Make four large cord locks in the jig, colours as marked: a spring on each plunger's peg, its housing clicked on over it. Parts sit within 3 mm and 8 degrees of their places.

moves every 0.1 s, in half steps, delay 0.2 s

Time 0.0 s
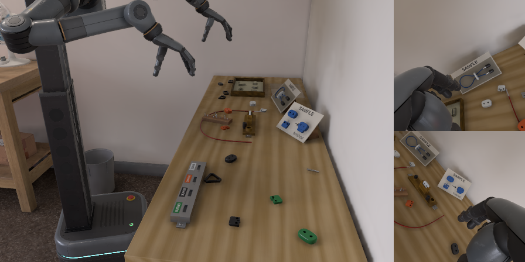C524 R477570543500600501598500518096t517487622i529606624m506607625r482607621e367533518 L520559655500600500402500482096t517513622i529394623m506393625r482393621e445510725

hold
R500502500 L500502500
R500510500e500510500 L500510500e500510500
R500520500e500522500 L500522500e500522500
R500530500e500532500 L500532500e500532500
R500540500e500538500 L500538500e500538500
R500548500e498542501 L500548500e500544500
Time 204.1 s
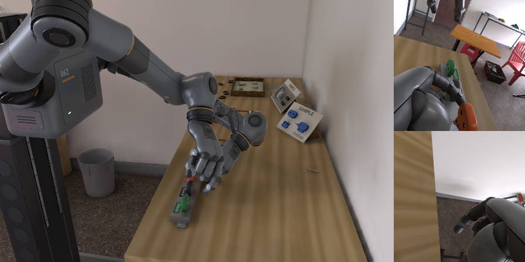C524 R496606428459590486551509414034t517511624i527581625m506544575r487540567e440510410 L498628483417554513508489599026t516483623i526427625m506455563r486458556e478586557

L500510500
L500510500
L498510501
L498510501
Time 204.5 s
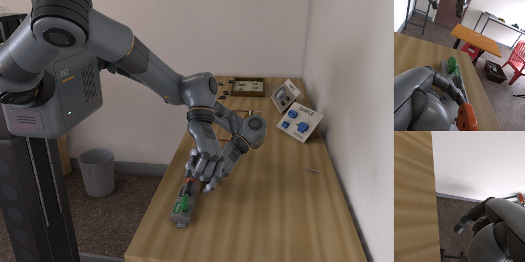C524 R496606428459590486551509414034t517511624i527581625m506544575r487540567e440510410 L498631482417554513508489599026t516483623i526427625m506455563r486458556e478587556

L500508500
L500506500
L500504500
hold
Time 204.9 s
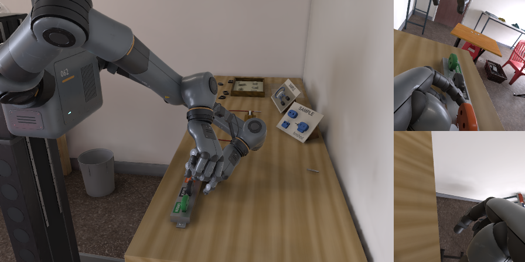C524 R496606428459590486551509414034t517511624i527581625m506544575r487540567e440510410 L498633483417554513508489599026t516483623i526427625m506455563r486458556e478588555

hold
hold
Rt504502500i500504500m500500501
Rt530518499i501515499m500500515r500499507
Rt551541486i504541488m500529544r500509533
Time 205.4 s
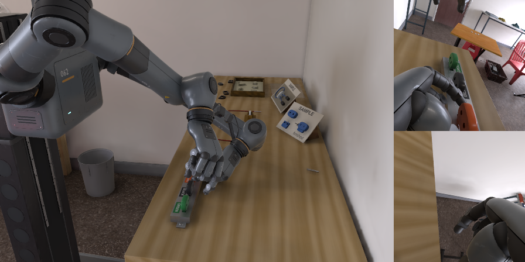C524 R496606428459590486551509414035t518511624i527582625m506544575r487540567e440510410 L498633483417554513508489599026t516483623i526427625m506455563r486458556e478588555

Rt549562469i505548480m500581543r497550552
Rt519570456i505542475m500601513r492593530
Rt487557462i503522483m500576486r491594496 Lt501486498
Rt482532479i501510490r494558477
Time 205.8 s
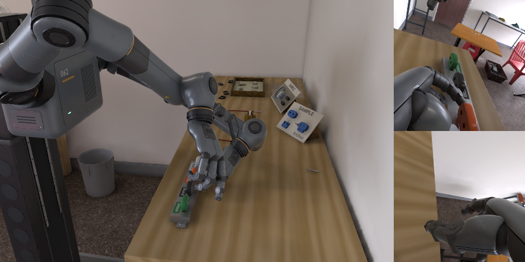C524 R496606428459590486551509414036t577571596i532632607m506615625r484586621e440510410 L498633483417554513508489599026t516483623i526427625m506455563r486458556e478588555

Rt490509495i500497502m500506494
Rt499495506i495456520m500477513r500497502
Rt499483516i492413504m500422512r505447522
Rt489474522i493412463m500399473r509404499
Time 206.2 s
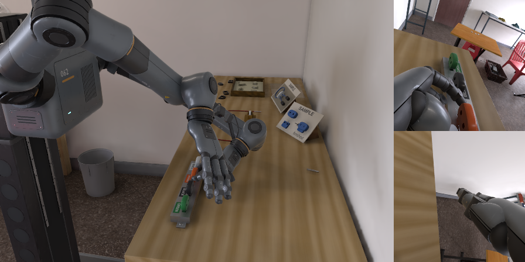C524 R496606428459590486551509414018t561600577i532629608m506641612r478642601e440510410 L498633483417554513508489599025t514483623i526427625m506455563r486458556e478588555

Rt479471520i497448446m500424447r507408456
Rt481479512m500470451r503449441
Rt488490504
Rt494496500m500499493
